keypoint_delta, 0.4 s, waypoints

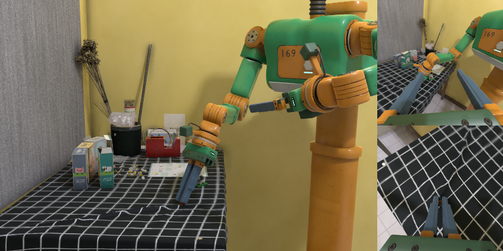R -14 358 974, -37 87 -32, -66 0 75, 8. L 180 104 882, -39 20 90, 87 -25 43, 80. Camera 378, 0 18 98, 100 0 0

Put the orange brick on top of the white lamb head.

R499502501498501504507501493 L500500499499501501499501501
